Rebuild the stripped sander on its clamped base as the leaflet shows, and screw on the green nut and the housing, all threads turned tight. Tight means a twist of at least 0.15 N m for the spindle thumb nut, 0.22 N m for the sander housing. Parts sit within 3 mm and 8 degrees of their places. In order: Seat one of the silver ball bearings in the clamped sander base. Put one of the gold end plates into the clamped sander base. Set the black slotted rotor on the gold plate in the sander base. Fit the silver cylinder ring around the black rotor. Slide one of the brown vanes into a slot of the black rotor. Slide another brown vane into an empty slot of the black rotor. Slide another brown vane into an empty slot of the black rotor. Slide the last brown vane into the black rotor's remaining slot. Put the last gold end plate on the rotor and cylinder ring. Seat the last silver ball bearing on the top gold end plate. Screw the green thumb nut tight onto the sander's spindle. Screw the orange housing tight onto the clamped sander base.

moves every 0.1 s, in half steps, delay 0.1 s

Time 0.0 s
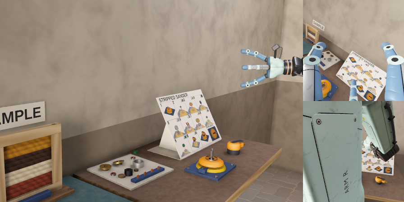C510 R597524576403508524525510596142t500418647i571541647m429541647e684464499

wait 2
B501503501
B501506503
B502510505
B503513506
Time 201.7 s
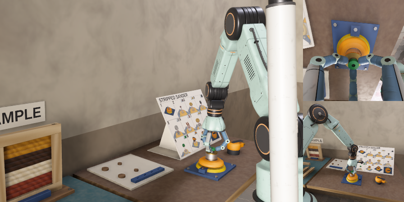C510 R567609563500600499555499417028t500477633i518511632m481510633e572484504

R500500500500390500500m499501500
R500500500498388501500
R500500500498390501500
R500500500501390502500
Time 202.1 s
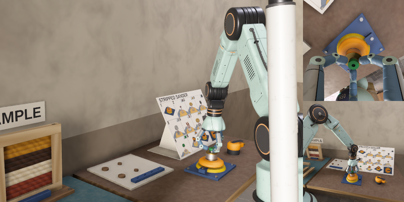C510 R567609564501600499599499483030t500477633i520512632m479511633e572484504

R500500500501388502500
R500500500500388500500
R500500500500388500500
R500500500498388501500
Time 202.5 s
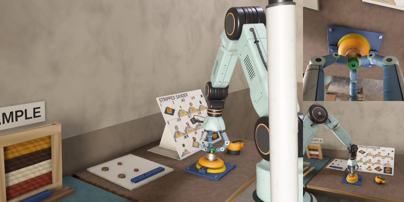C510 R567609564501600499578500562030t500477633i520512632m479511633e572484504

R500500500498388501500
R500500500500388500500
R500500500500388500500
R500500500500390500500
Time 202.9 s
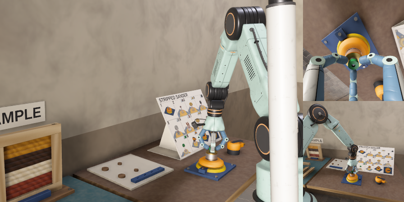C510 R567609564500600499506501600030t500477633i520512632m479511633e572484504

R500500500500390500500
R500500500500390500500
R500500500500388500500
R500500500500388500500
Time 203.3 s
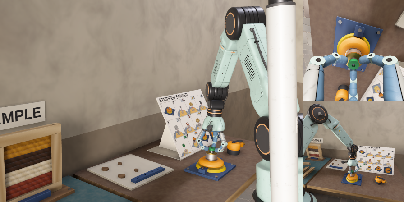C510 R567609564500600500430500572030t500477633i520512632m479511633e572483504

R500500500500388500500
R500500500500388500500
R500500500500388500500
R500500500499388498500
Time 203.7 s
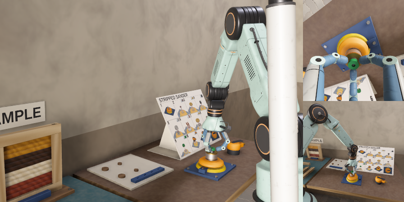C510 R567609564500600500400500495030t500477633i520512632m479511633e572483504

R500500500500390500500
R500500500500390500500
R500500500500388500500
R500500500500404500500
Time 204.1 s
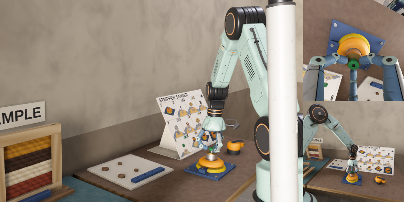C510 R567609564500600499437500423030t500477633i520512632m479511633e572484504

R500500500500434500500
R500500500500462500500
hold
hold
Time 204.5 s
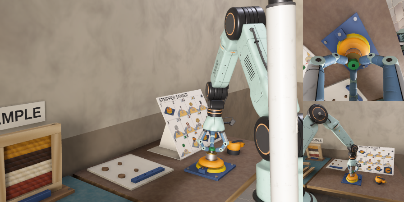C510 R567609564500600499485499401030t500477633i520512632m479511633e572484504

hold
Rt500505500i496498500m505498500
R500500500500502500500
R500500500500506500500t500505500i496498500
R500500500500512500500t500501500i496498500m505497500
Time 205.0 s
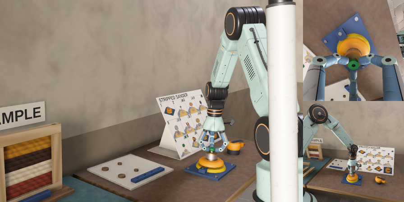C510 R567609564500600499486499401024t500480633i518510632m482510633e572484504

R500500500500528500500t500500499i498499499m502498499
R500500500500548500500t500503497i495497496m506496496
R500500500500576500500t500506496i491495494m509494493
R500500500500600500500t500507496i491495494m509494493
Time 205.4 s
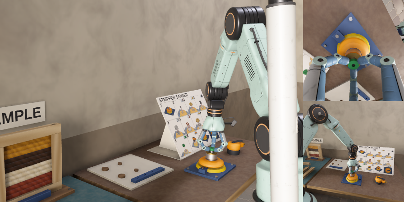C510 R567609563500600499465499406022t500481632i517509632m484509633e572484504

R500500500500610500500
R500500500500610500500
R500498500500610500500
R502498499500612500500i491496495
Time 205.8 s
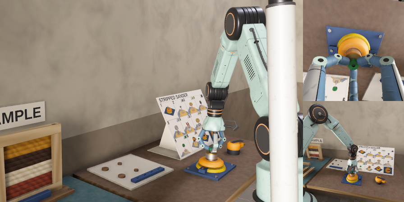C510 R567610564500600499409500459020t500482632i516508632m485509632e572484504

R502500499500612500500
R500500500499612498500
R500498500499610498500
R500498500502612499500
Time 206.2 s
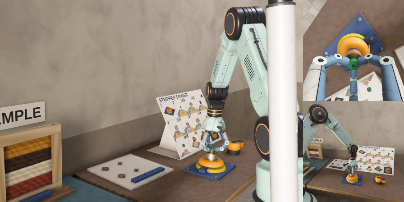C510 R567610564500600499409501541020t500482632i516509632m485509632e572484504

R500500500502612499500
R500500500500612500500
R500498500500610500500
R500498500502612499500
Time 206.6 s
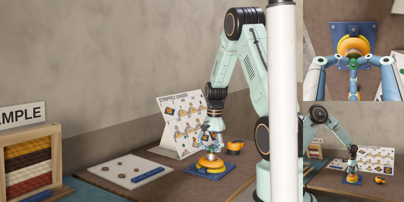C510 R567610564501600499469501595020t500482632i516509632m485509632e572484504

R500500500502612499500
R500500500501610502500
R500498500501612502500
R500498500502612499500
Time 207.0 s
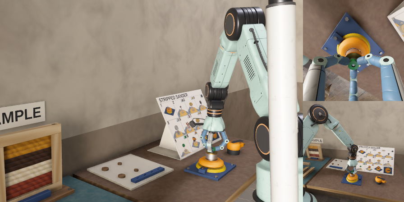C510 R567610564500600499550501587020t500482632i516509632m485509632e572484504

R500500500500612497500
R500500500500612500500
R500498500500610500500
R500498500500612500500t500505497m508493494
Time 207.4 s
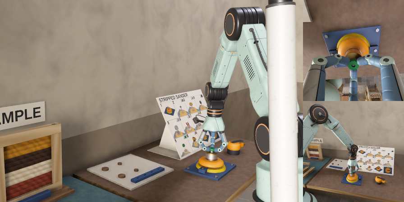C510 R567610564501600499598500520020t500482632i516509632m485509632e572484504

R500500500502612499500
R500500500502610499500
R500498500500612500500
R500498500500606500500
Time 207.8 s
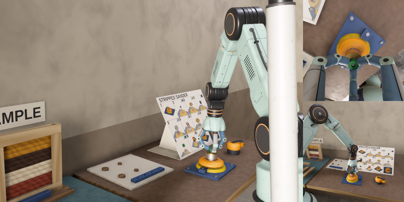C510 R567610563500600499580499440020t500481632i516509632m484508632e572484504

R498500501500580500500
R498500501500550500500
R500498500500526500500
hold
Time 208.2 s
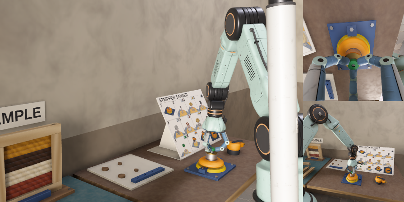C510 R567610563500600499532499405020t500481632i516509632m484508632e572484504

hold
hold
hold
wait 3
R500498503500498500500t500503498i496498497m504497497
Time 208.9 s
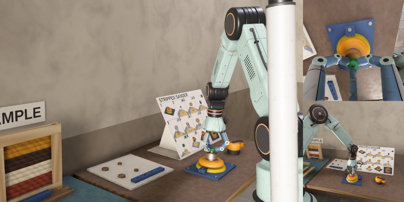C510 R567610563500600499528499404020t500481632i516509632m484508632e572484504

R500498503500490500500t500501500i499500500m501500500
R500498500500472500500t500498500i502501500m498501500
R500498500500448500500t500495500i504501500m497502500
R500498500500420500500
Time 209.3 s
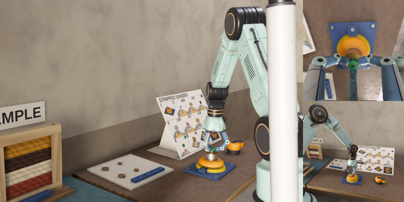C510 R567609564500600499543499410023t500480632i517510632m482509633e572484504

R500500500500398500500t500498500
R500500500500390500500i501501500m499501500
R500500500500388500500m499501500
R500500500500386500500
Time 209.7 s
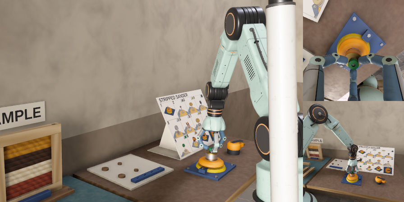C510 R567609564500600499593499464029t500477632i520511632m480511633e572484504

R500500500498386501500t500499500
R500500500498386501500
R500500500500386500500
R500500500500386500500i501501501
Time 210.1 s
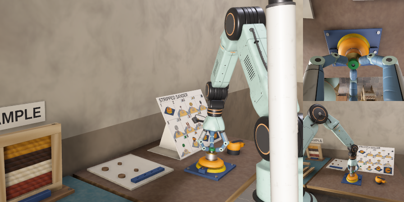C510 R567609564500600499588500547030t500476632i520511632m480511633e572484504

R500500500500386500500
R500502500500386500500
R500500500500386500500
R500500500498386501500
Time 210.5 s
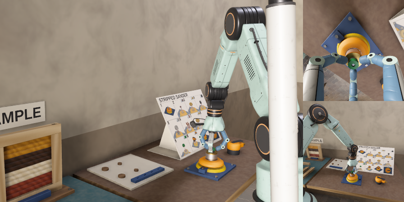C510 R567609564501600500521500598031t500476632i520512633m480511633e572484504

R500500500498388501500
R500500500500386500500
R500500500500390500500
R500500500500416500500
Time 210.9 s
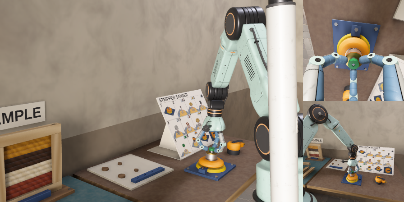C510 R567609564500600500440501580031t500476632i520512633m480511633e572484504

R500500500500448500500
R500500500500474500500
hold
hold
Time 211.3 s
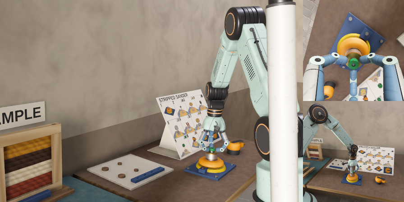C510 R567609564500600500417500555031t500476632i520512633m480511633e572484504

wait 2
Rt500505501i495497500m504498500
R500500500500502500500
R500500500500506500500m504498500
R500500500500512500500t500504500i495497500m504498500
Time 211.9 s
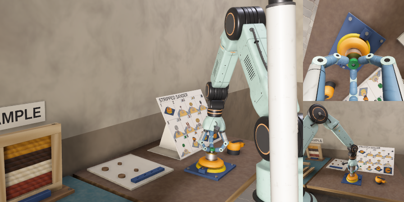C510 R567609564500600500417500556024t500480633i517510633m483510633e572484504

R500500500500528500500t500501499i497498498m503499499
R500500500500546500500t500505496i491495493m508495494
R500500500500562500500t500509493i485492488m513491489
R500500500500570500500
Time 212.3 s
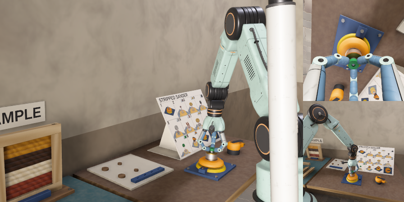C510 R567609564500600499435501576020t500481632i516508633m485510632e572484504

R500498500500574500500t500506496i489495493m510493494
R500498500500576500500t500507495i488494492m511493492
R500498500500576500500t500507496i488495493m510493493
R500498500500576500500
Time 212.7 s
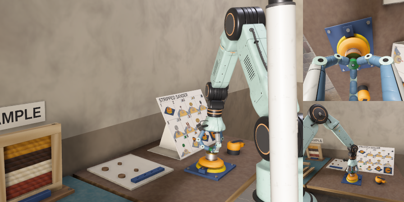C510 R567610564500600499486501599019t500482632i515508632m485509632e572484504

R500498500500576500500t500508495i487494492m512492492
R500498500502576499500t500509494i486493490m513492490
R500498500502576499500t500510494i485493490m514491490
R500498500500576500500t500507496i489495493m510494493
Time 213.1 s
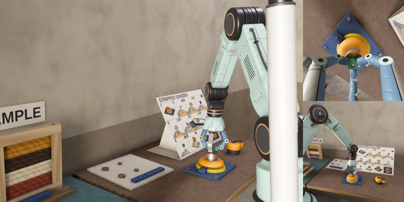C510 R567610564501600499542500591019t500482632i515508632m485509632e572484504

R500498500500576500500i488494492m511493492
R500498500500576500500t500506496i490495493m510494493
R500498500500574500500t500508495i488494492m511493492
R500498500500576500500t500507496i489495493m510493493
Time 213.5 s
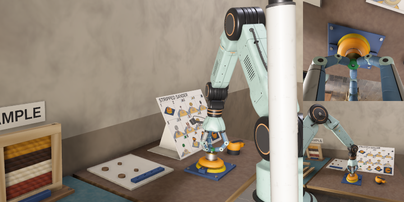C510 R567610564500600499584500554019t500482632i515508632m485509632e572484504

R500498500500576500500t500506496
R500498500500574500500t500508495i488495492m511492492
R500498500502576499500t500506496i490496493m510493493
R500498500500576497500i489496494
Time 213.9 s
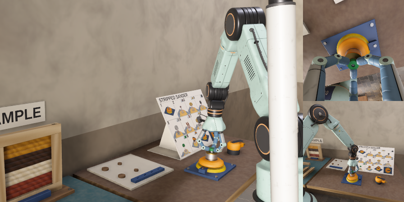C510 R567610564500600499600500500019t500482632i515508632m485509632e572484504

R500498500500578500500t500508496i487496493m510491492
R500498500500572500500t500509495i485496491m511489491
R499498498500554500500t500510494i483497490m512486489
R499498498500536500500i483500490
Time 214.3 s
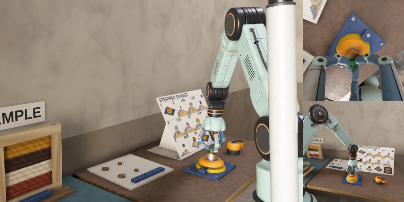C510 R567610564500600499586499448019t500482632i516504632m487513632e572484504

R500500500500496500500m510483488
Rm509482489
hold
Ri483501491
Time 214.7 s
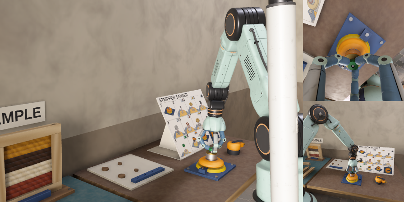C510 R567610564500600499585499447019t500482631i515504631m486513632e572484505

hold
Ri483502491m510481488
R499500498500510500500
R499500498500520500500
R499498498500522500500i483503491m509480488
R499498498500518500500
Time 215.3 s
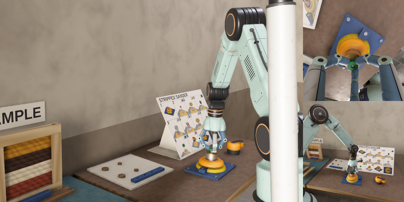C510 R568610564500600499580500440019t500482632i515505631m486512632e573484505

hold
R497500500i487497492
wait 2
R500500500500500500500
Rt500511493i489496492
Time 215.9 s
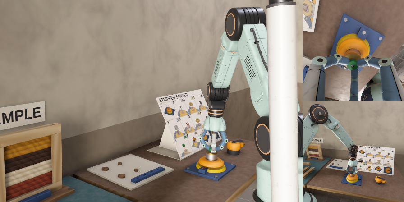C510 R568610564499600499576500436019t500481632i512510631m486511632e573484504

hold
hold
R500500500500500500500
Rt500511494i490495493
hold
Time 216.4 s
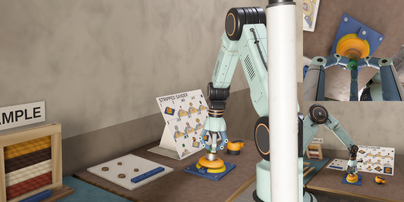C510 R568610564499600499577500437019t500481632i511510631m486511631e573484504

hold
Rt500509495i493496495m510488491
R497498500499504498500t500503499i497499499m503495498
R496498501t500499500i501501500m499500500
Rt500497500i502502500m497501500
R497500500502502499500t500495499i503503499m495501499
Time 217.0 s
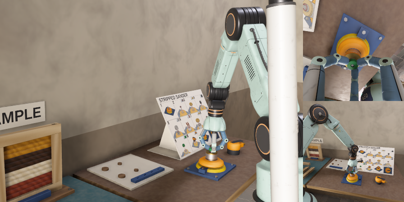C510 R568610564500600499576499435022t500479632i513510632m485513632e573484504

Rt500487502i517509504m484506504
R500500500t500484510i527513513m475511514
Rt500481515i523511514m481509514
Rt500487511i513505509
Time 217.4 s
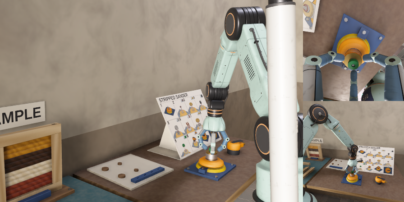C510 R567610564500600499576499435058t500465638i532520641m467520641e572484504

Ri503500503
hold
hold
hold
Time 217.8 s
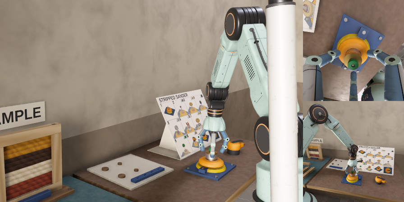C510 R567610564500600499576499435074t500455647i539523646m461523646e572484504

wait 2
R500498500
R500494500
R500474500
R504456505500494500500
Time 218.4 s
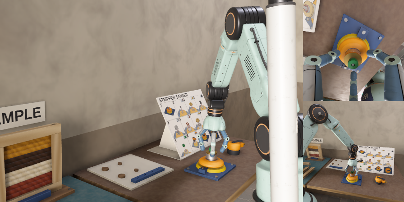C510 R567608564500600499576499435074t500455646i539522646m461523646e572483504

R516456523500472500500
R530468543499444498500
R535484551499422498500
R533498548500412500500
